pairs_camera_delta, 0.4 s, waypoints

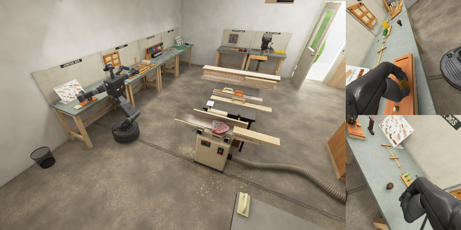R -1063 -731 3059, 1 81 59, -100 3 -2, 0, tips 21 44 80, 17 48 125, 6 44 75, -10 40 67, -22 38 60. L -1415 -253 2691, 1 81 59, -15 59 -80, 18, tips 17 -31 124, 24 -62 125, 6 -65 125, -10 -40 59, -21 -39 54. Base. Camera 2289, -1 -80 -59

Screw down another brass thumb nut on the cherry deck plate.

R: position x=-1 y=+0 z=+0 thumb thumb_x=+0 thumb_y=+0 thumb_z=+0 index index_x=+0 index_y=+0 index_z=+0 middle middle_x=+0 middle_y=+0 middle_z=+0 ring ring_x=+0 ring_y=+0 ring_z=+0 little little_x=+0 little_y=+0 little_z=+0 | L: position x=-1 y=-1 z=+0 rotation rx=+1.0 ry=+39.7 rz=+29.3 grip=-15 thumb thumb_x=-2 thumb_y=-20 thumb_z=-7 index index_x=-2 index_y=+10 index_z=-3 middle middle_x=+0 middle_y=+11 middle_z=-4 ring ring_x=-1 ring_y=-2 ring_z=-3 little little_x=+0 little_y=-1 little_z=-1 | base forward=+0 left=+0 turn_left=+0.0
